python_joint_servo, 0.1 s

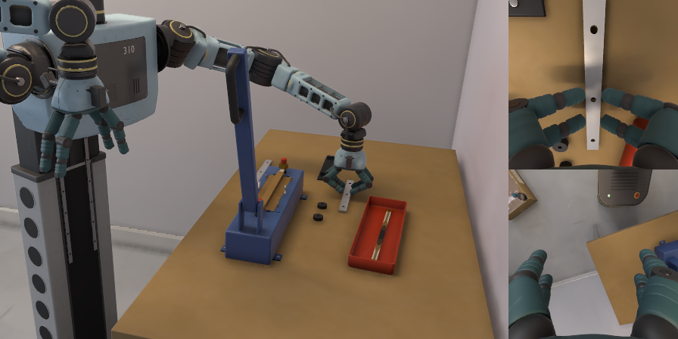R joints -3 119 24 132 -55 84 137, 329 -261 305, 0 0 -100, 0 100 0, 112, tips 19 -66 131, 19 66 131, -19 66 131, -19 -66 131. L joints 53 64 -68 72 -102 75 26, 485 469 10, 0 1 -100, 94 33 0, 16, tips 19 16 109, 19 -16 109, -19 -16 109, -19 16 109. Torso joints 706. Base. Camera 1034 -813 640, -51 77 -38, 82 57 3
right.servo_j([-0.048, 2.085, 0.421, 2.300, -0.956, 1.474, 2.394])
right.gripper.move(0.112)
right.move_thumb(0.019, -0.066, 0.131)
right.move_index(0.019, 0.066, 0.131)
right.move_middle(-0.019, 0.066, 0.131)
right.move_ring(-0.019, -0.066, 0.131)
left.servo_j([0.931, 1.121, -1.184, 1.256, -1.773, 1.301, 0.447])
left.gripper.move(0.016)
left.move_thumb(0.019, 0.016, 0.109)
left.move_index(0.019, -0.016, 0.109)
left.move_middle(-0.019, -0.016, 0.109)
left.move_ring(-0.019, 0.016, 0.109)
torso.move(0.706)
base.move(0.000, 0.000, 0.000)

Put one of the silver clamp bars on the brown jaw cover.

left.servo_j([0.929, 1.111, -1.191, 1.240, -1.773, 1.290, 0.442])
